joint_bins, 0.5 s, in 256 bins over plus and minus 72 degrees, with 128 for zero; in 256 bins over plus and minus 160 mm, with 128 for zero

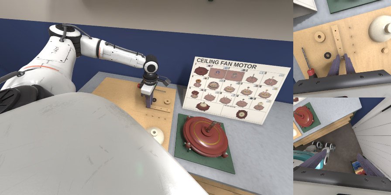R joints 18 132 14 105 -40 107 -159, 272 -379 430, 0 0 -100, 0 -100 0, 128. L joints 102 70 -120 108 88 -71 -24, 408 367 38, 0 0 -100, -88 -47 0, 19. Torso joints 357. Base. Head 49 46. Camera 123 61 527, 45 53 -72, 76 -65 0

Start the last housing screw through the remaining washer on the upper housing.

128 128 128 128 128 128 128 255 128 128 128 128 128 128 128 1 128 128 128 128 128 128
